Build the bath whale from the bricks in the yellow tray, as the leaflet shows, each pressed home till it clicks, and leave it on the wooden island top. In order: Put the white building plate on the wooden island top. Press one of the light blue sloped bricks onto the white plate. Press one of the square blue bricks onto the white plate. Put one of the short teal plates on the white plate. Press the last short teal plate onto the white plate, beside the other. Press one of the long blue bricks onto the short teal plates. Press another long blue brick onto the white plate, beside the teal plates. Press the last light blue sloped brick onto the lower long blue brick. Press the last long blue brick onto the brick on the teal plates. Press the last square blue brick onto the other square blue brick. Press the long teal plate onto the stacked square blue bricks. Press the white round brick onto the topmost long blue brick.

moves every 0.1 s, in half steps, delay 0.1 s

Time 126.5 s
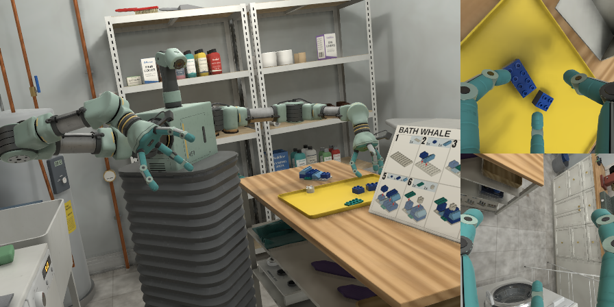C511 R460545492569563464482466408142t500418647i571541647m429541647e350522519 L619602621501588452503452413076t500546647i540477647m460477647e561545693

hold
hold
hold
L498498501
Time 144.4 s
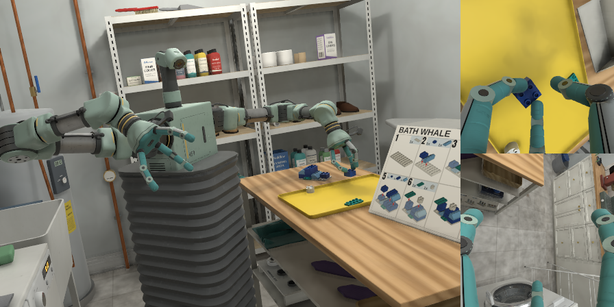C511 R460545493569562464482466408142t500418647i571541647m429541647e350522519 L600596632525587458544452424033t500528647i520488646m481489646e550547718

L456492640501470502500
L456496640501470502500
L456498640501470502500
L458500637500470500500
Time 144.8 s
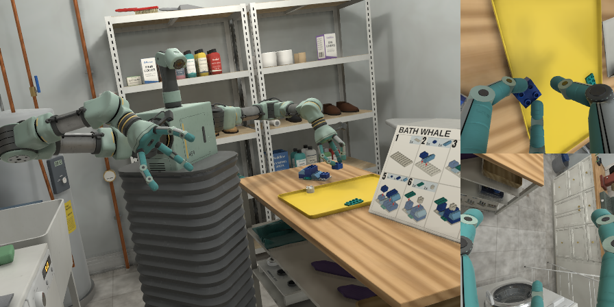C511 R460545493569562464482466408142t500418647i571541647m429541647e351522518 L594594654531588463556452433033t500528647i520488646m481489646e537544735

L463512624500474500500
L470524602502478499500
L478538569503486501500
L488544539
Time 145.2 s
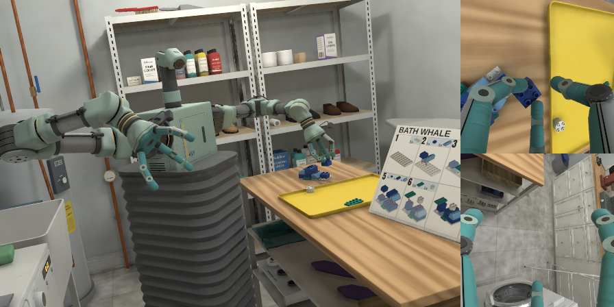C511 R460545493569562463482466408142t500418647i571541647m429541647e351522518 L587596676537587469566452443033t500528647i520488646m481489646e520539749

L493534516501496502500
L496520506500498500500
hold
hold
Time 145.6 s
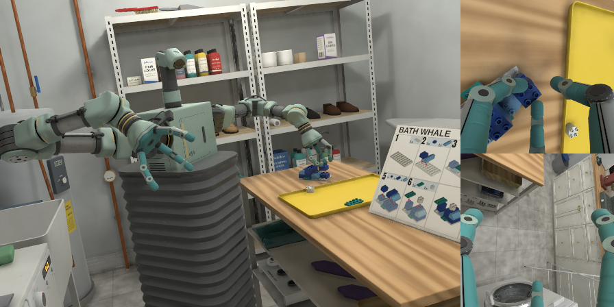C511 R460545493569562463482466408142t500418647i571541647m429541647e351522518 L586602680537588470568452444033t500528647i520488646m481489646e519539749

L498498501
hold
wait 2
L499498498
hold
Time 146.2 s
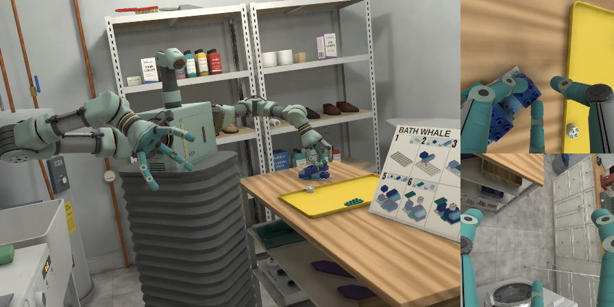C511 R460545493569562464482466408142t500418647i571541647m429541647e351522518 L586602680537588470568452444033t500528647i520488646m481489646e519539749

hold
hold
L499506498500502500500
L499512498500504500500
L500518500
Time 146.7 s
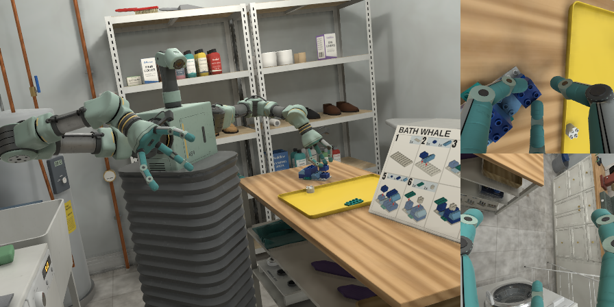C511 R460545493569562463482466408142t500418647i571541647m429541647e351522518 L587602679537588470568452444033t500528647i520488646m481489646e519539749

L498516501
L498512501
hold
hold
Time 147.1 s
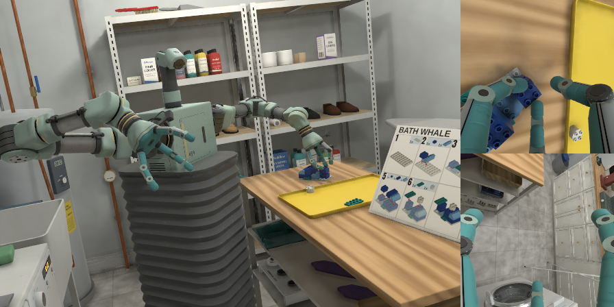C511 R460545493569562463482466408142t500418647i571541647m429541647e351522518 L587605679537588470567452443033t500528647i520488646m481489646e520539749

hold
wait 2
L498506501
L498512501
L500518500
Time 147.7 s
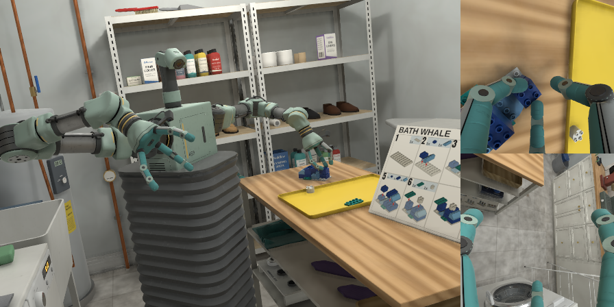C511 R460545493569562463482466408142t500418647i571541647m429541647e351522518 L587605679537588470567452443033t500528647i520489646m481489646e520539749

L500520500
L500520500i497500502m502500502
L498518501498500501500i494500502m505499502
Li491500501m508498501
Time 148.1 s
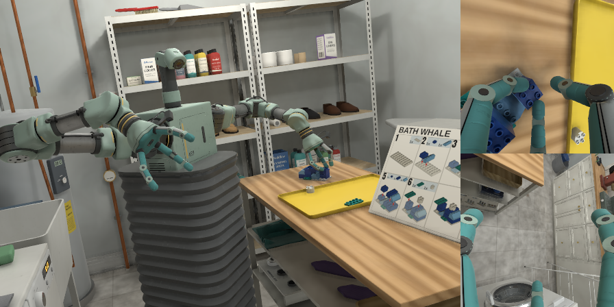C511 R460545493569562463482466408142t500418647i571541647m429541647e351522518 L587606679537588470567452443032t500528647i520491645m480491645e520540749

Li490496501m508495501
L501510497i489493500m509491501
L501504497i490492499m508491500
L501498497
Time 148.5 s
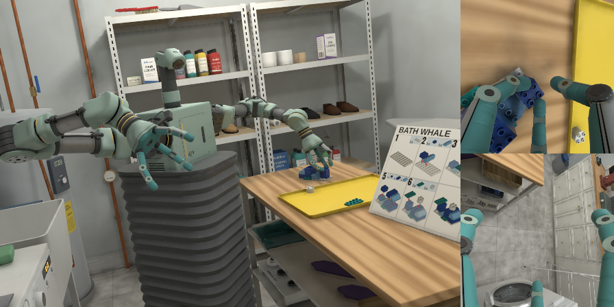C511 R460545493569562463482466408142t500418647i571541647m429541647e351522518 L587606680537588469567452443030t500528647i519492648m481492648e520540749

L499496498
L497496499
Li500502497m501502497
Li503502498m499503498
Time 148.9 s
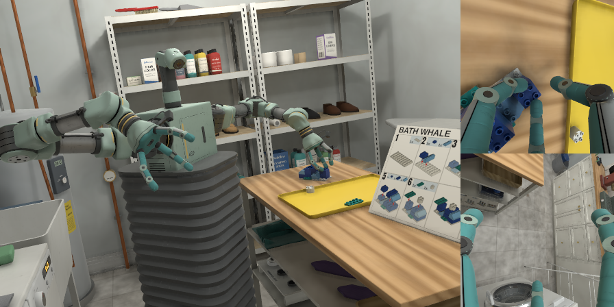C511 R460545493569562463482466408142t500418647i571541647m429541647e351522518 L587605679537588469567452443033t500528647i519487649m481487649e520539749

L498500501i505503498m497504498
Li502503497m499504497
Li498501499m501501499
Li503496500m496495500
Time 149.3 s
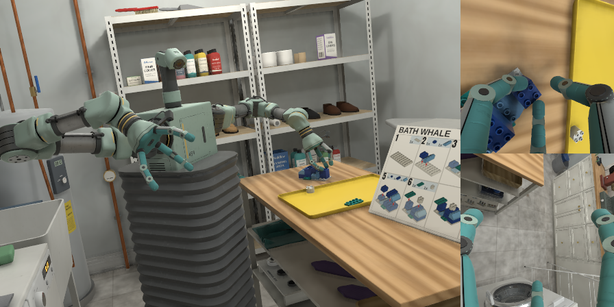C511 R460545493569562463482466408142t500418647i571541647m429541647e351522518 L587606679536588469567452443033t500528647i522491645m480492645e520539749

hold
Li504496501
hold
hold
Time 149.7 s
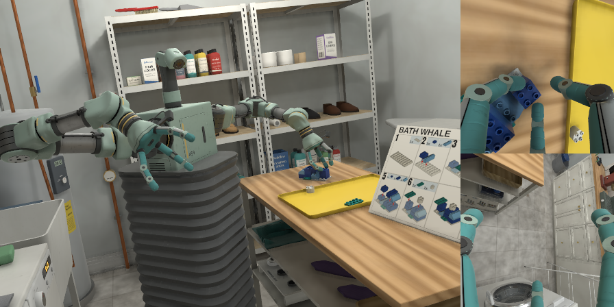C511 R460545493569562463482466408142t500418647i571541647m429541647e351522518 L587606679537588469567452443039t500528647i524487646m476487646e520539749

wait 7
L496500501
hold
hold
hold
L497480493t500504500i504498500m496497500
L500462478500502500500t500513500i511493500m489493500
L502460441500506500500t500517500i514491500m486491500
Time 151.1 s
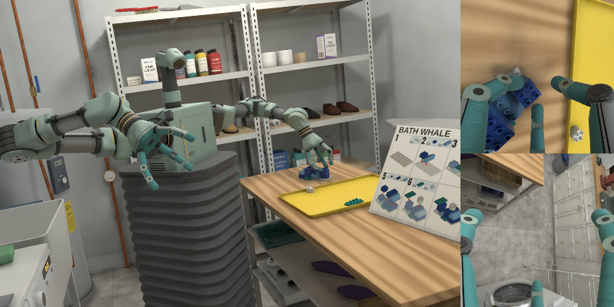C511 R460545493569562463482466408142t500418647i571541647m429541647e351522518 L587605679536588469567452443045t500530647i526485647m474485646e519539749

L504472402500508500500
L504492369500512500500e590526434
L506502353499512498500
L507506349499514498500
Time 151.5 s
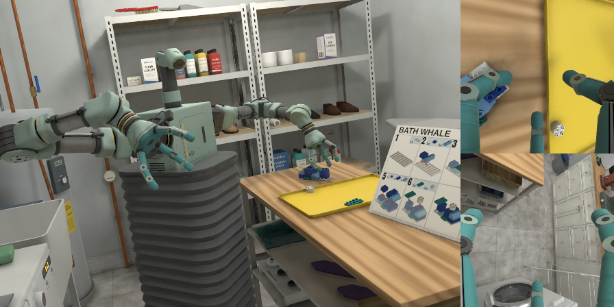C511 R460545493569562463482466408142t500418647i571541647m429541647e351522518 L588601664535588467565452440074t500545647i539477647m462477646e527542744

L507508349499514498500
L505508350500514500500
L505508350500514500500
L507508349500514500500e581518373
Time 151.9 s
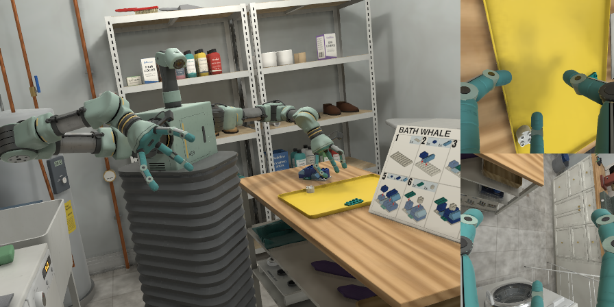C511 R460545493569562463482466408142t500418647i571541647m429541647e351522518 L589602640533588465560452436075t500546647i539477647m461477646e543546728

L507508349499514498500
L507508349499512498500
L505508350499512498500
L506508353499512498500
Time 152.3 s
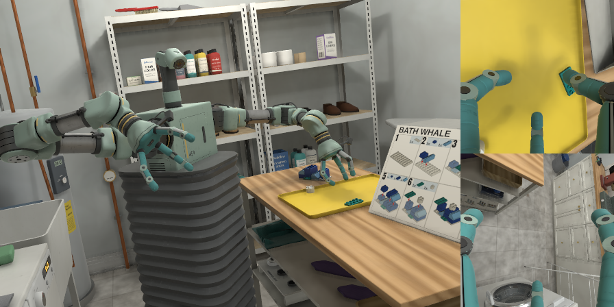C511 R460545493569562463482466408142t500418647i571541647m429541647e351522518 L590604616530588463555452431075t500546647i539477647m461477646e555549709

L506508362497512499500
L505506386497510499500
L503504415498508501500
L500502451
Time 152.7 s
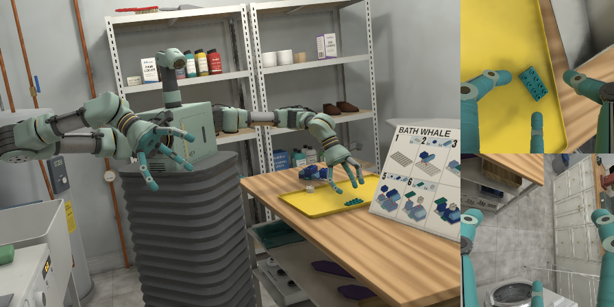C511 R460545492569563464482466408142t500418647i571541647m429541647e350522519 L591605594528587460550452428075t500546647i539477647m461477646e561552688

hold
L500500496499502498500
hold
L499500503
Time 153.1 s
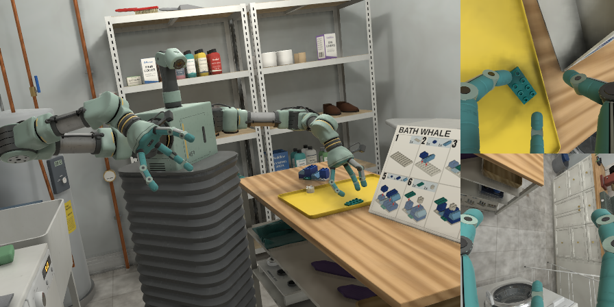C511 R460545492569562464482466408142t500418647i571541647m429541647e350522519 L592605589527587460549451428075t500546647i539477647m461477646e562552682

hold
L499506503
L500516504
L501526504
L501532504
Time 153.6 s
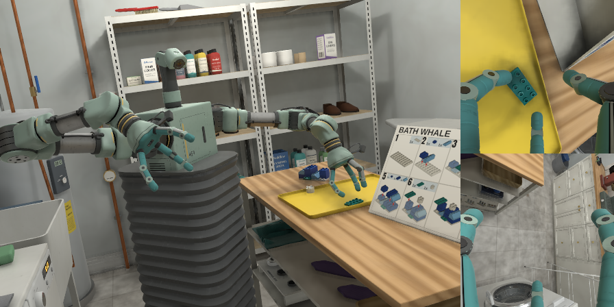C511 R460545492569562464482466408142t500418647i571541647m429541647e350522519 L592606589527587460548451427075t500546647i539477647m461477646e562553682

L501532502
L499530503
L499522503
hold
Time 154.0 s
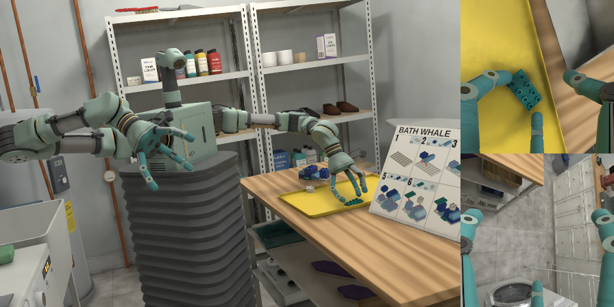C511 R460545492569562464482466408142t500418647i571541647m429541647e350522519 L592611590527587460548451427075t500546647i539477647m461477646e561556682

hold
hold
hold
Li494504500m506504500
hold
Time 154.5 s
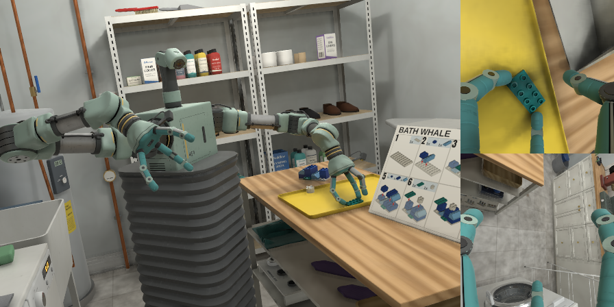C511 R460545492569562464482466408142t500418647i571541647m429541647e350522519 L592613590527587460548451427075t500546647i539477647m461477646e561557682

hold
hold
Li497501500m503501501
Li496501500m504502501
Li494502500m506502501
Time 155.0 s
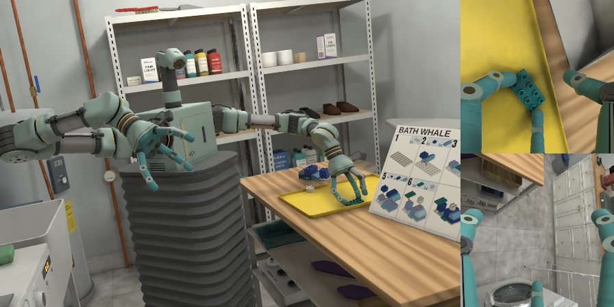C511 R460545492569562464482466408142t500418647i571541647m429541647e350522519 L592613590527587460548451427067t500546647i534481647m466481647e561557682

Li493502499m507502500
Li491502498m509501498
Li490502498m509500497
hold
hold
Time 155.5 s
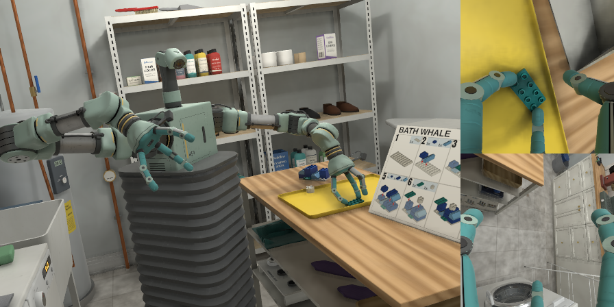C511 R460545492569562464482466408142t500418647i571541647m429541647e350522519 L592613590527587460549451427066t500546647i534481647m466481647e561557682

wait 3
L499500503
hold
hold
L499494503
L499486503
L499470503
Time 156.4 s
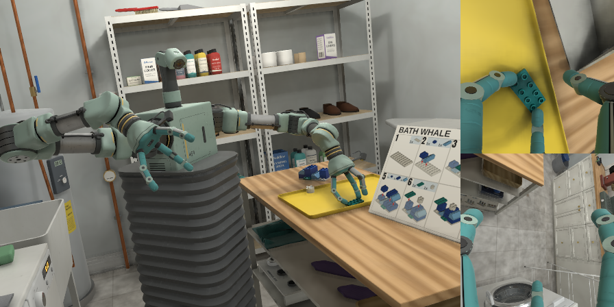C511 R460545492569562464482466408142t500418647i571541647m429541647e350522519 L592613590527587460548451427067t500546647i534482647m466481647e561557682

L500454504
L499442509
L499434520500498500500
L498440555500494500500
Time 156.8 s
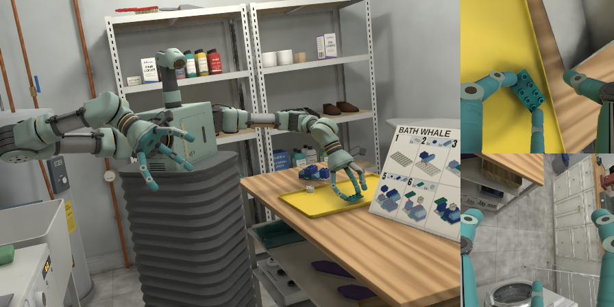C511 R460545492569562464482466408142t500418647i571541647m429541647e350522519 L592607590527587460549451427067t500546647i534482647m466481647e562554683

L498448593500490500500
L495464629500488500500
L494476647498486501500
L492486654498486501500e453482632
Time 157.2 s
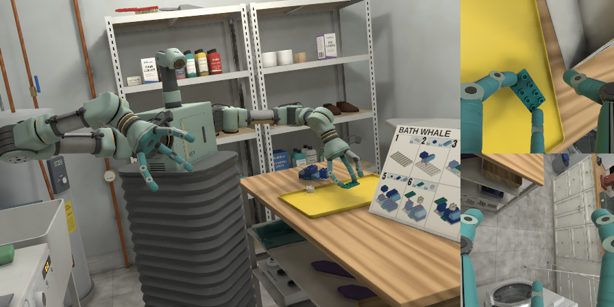C511 R460545492569562464482466408142t500418647i571541647m429541647e350522519 L592598601529587461551451430067t500546647i534482647m466481647e560549693

L493492656499486503500
L495494655501486502500
L495496655501486502500
L495498655500486500500
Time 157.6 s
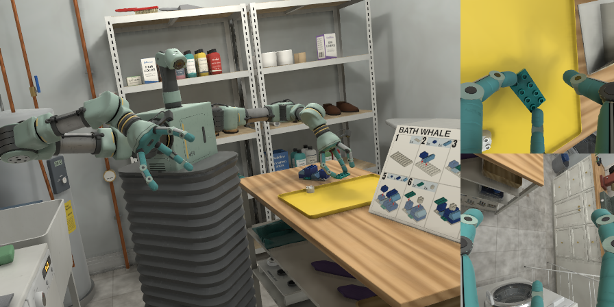C511 R460545493569562463482466408142t500418647i571541647m429541647e350522519 L591597625532587462557451434067t500546647i534482647m466481647e552546715

L495498655500484500500
L494498653500484500500
L494500653500484500500
L492500649500486500500
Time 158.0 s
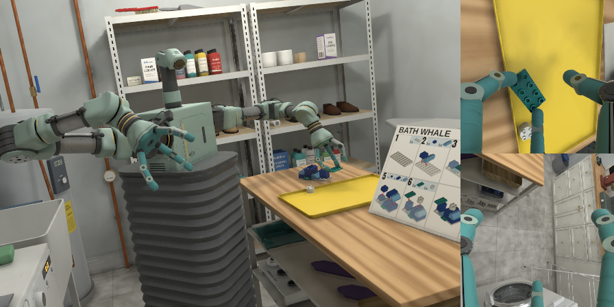C511 R460545493569562464482466408142t500418647i571541647m429541647e351522518 L590596650535587465562451439067t500546647i534482647m466481647e539544733

L493502640500488500500
L494508610500490500500
L496518577500492500500
L497518540
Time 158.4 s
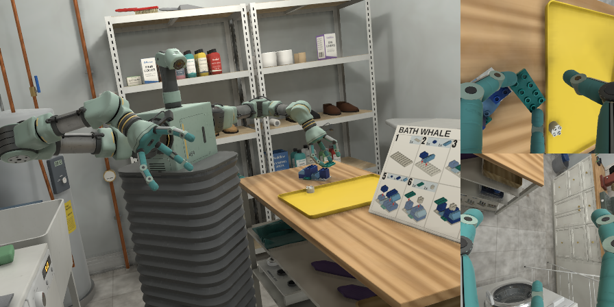C511 R460545493569562463482466408142t500418647i571541647m429541647e351522518 L589597672537587467566451444067t500546647i534482647m466481647e524540746

hold
hold
hold
hold
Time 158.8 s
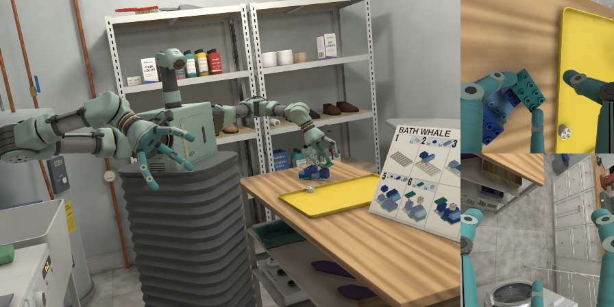C511 R460545493569562463482466408142t500418647i571541647m429541647e351522518 L589599677538587468568451445067t500546647i534482647m466481647e521540748

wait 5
L497504499
L497512499502500499500
L497516499
L497516499
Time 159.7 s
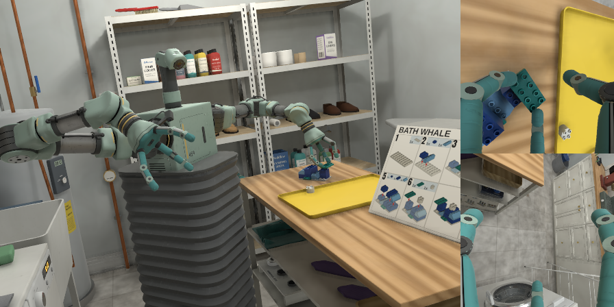C511 R460545493569562463482466408142t500418647i571541647m429541647e351522518 L589600677538587468568451445067t500546647i534482647m466481647e521540748

L497510499
hold
hold
hold
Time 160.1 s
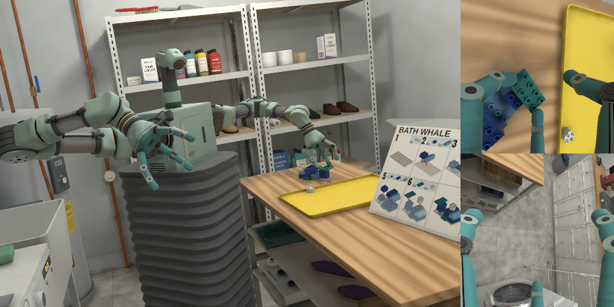C511 R460545493569562463482466408142t500418647i571541647m429541647e351522518 L589602677538587469568451445066t500546647i534482647m466481647e521540748

L498504501
L500508500
L500512500
L500514500i498499499m502500500
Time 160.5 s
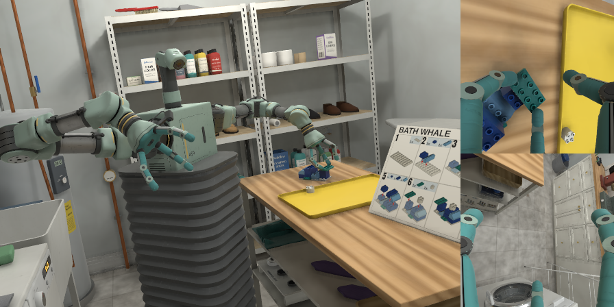C511 R460545493569562463482466408142t500418647i571541647m429541647e351522518 L589602677538587469568451445066t500546647i534482647m466481647e521540748

L498512501i496498499m503500500
L498510501i495496498m505500499
Li493495498m507499499
Li492494499m508499499
